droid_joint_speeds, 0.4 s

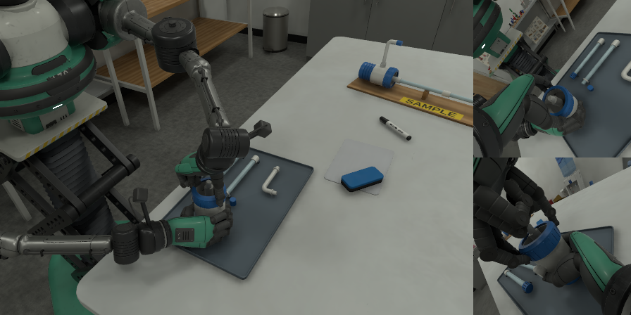R joints 22 25 -36 89 94 -31 6, 493 34 52, -15 93 -34, 99 17 1, 43, tips 17 17 123, 21 76 124, 4 74 124, -12 79 120, -27 82 108. L joints 92 -5 -97 38 107 -115 -154, 497 9 125, 0 -1 -100, 94 -35 0, 66, tips 20 -7 125, 22 -90 125, 4 -86 125, -10 -43 56, -22 -42 51. Torso joints 230. Base. Camera 858 -426 667, -42 66 -63, 86 51 -4

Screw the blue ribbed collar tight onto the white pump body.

[0.00, 0.00, 0.00, 0.00, 0.00, 0.00, 0.00, 0.70, 0.000, 0.000, 0.000, 0.000, 0.000, 0.000, 0.000, 0.000, 0.000, 0.000, 0.000, 0.000, 0.000, -0.004, -0.001, -0.02, 0.03, 0.05, -0.01, 0.05, 0.02, 0.16, 0.26, 0.018, 0.061, 0.005, -0.003, -0.035, 0.000, -0.002, -0.030, 0.003, 0.000, 0.000, 0.000, 0.000, 0.000, 0.000, 0.000, 0.000, 0.000, 0.000]
